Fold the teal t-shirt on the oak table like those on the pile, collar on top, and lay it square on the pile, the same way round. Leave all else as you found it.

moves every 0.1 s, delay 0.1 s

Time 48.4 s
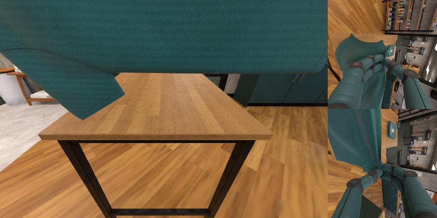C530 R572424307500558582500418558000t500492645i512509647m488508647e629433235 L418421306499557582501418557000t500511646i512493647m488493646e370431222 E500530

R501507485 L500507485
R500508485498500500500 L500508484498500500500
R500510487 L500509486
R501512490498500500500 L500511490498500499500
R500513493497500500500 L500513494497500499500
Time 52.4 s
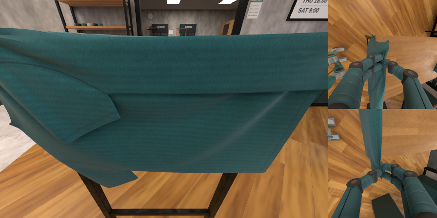C530 R572496304500593537500463593000t500492645i512508646m488508647e633447238 L418494303500593538500462593000t500510646i512493647m488493646e367440227 E500530

B506500500
B516500500
B528500500
L500502505 B540500501
B549500501
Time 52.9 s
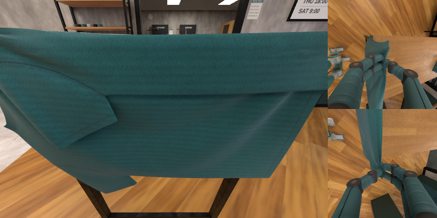C530 R572496304500593538500462593000t500492645i512508646m488508647e633447239 L418493303500592538500462592000t500510646i512493647m488493646e367440228 E500530

B555500501
B561500501
B563500501
B564500501
B563500501
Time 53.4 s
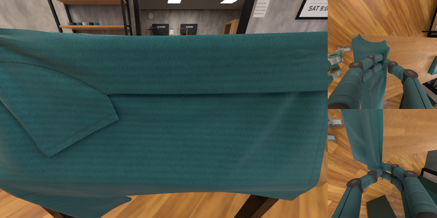C530 R572496304500593538500462593000t500492645i512508646m488508647e633447238 L418494303500593538500462593000t500510646i512493647m488493646e368440227 E500530

B559500501
B553500501
B545500500
B536500500
B525500500
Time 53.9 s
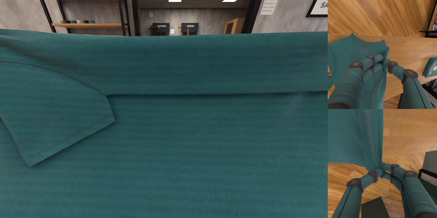C530 R572496304500593537500463593000t500492645i512508646m488508647e633447238 L418494303500593538500462593000t500510646i512493647m488493646e368440226 E500530

B514500501
hold
hold
hold
hold
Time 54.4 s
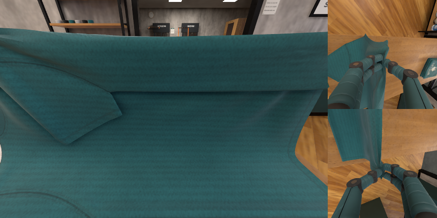C530 R572496304500593537500463593000t500492645i512508646m488508647e633447238 L418494303500593538500462593000t500510646i512493647m488493646e368440227 E500530

hold
hold
hold
hold
R500500500 L500500500
